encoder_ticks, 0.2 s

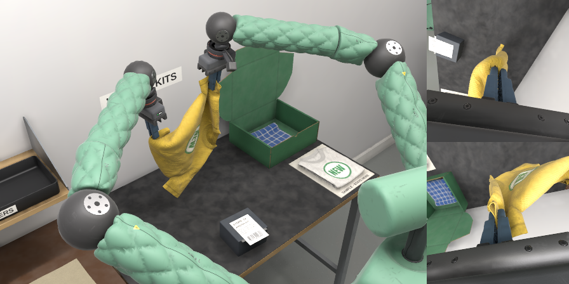R joints 125 28 -98 85 109 -95 55, 823 -73 485, 20 -1 -98, -2 100 -2, 3. L joints 126 35 -110 87 122 -87 -37, 834 152 395, 2 -13 -99, 100 10 1, 3. Torso joints 553. Base. Camera -199 735 1223, 63 -50 -59, -63 -78 -2
3470,2368,931,3014,3291,966,2671,3,3478,2443,793,3033,3439,1061,1626,3,553,0,0,2048

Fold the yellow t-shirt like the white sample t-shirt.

3488,2358,915,2989,3311,949,2730,0,3470,2450,794,3046,3438,1089,1647,0,552,0,0,2048
